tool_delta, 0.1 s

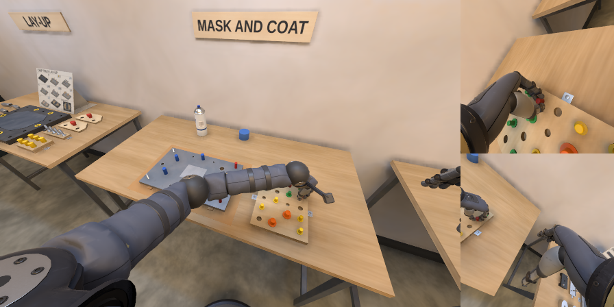R 478 317 193, 0 100 0, 31 0 95, 96, tips 15 -12 123, 21 106 124, 4 106 125, -13 107 122, -28 104 102. L 291 555 371, 0 100 0, -80 0 -60, 9, tips 15 -32 125, 24 -54 126, 7 -57 126, -10 -40 66, -21 -39 60. Base. Head 18 41. Camera 595, 0 66 75, 100 0 0

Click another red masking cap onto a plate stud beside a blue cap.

R500500500 L500500485500500500491t501490498i500502499m499505498r500500500l500500500 B500500500
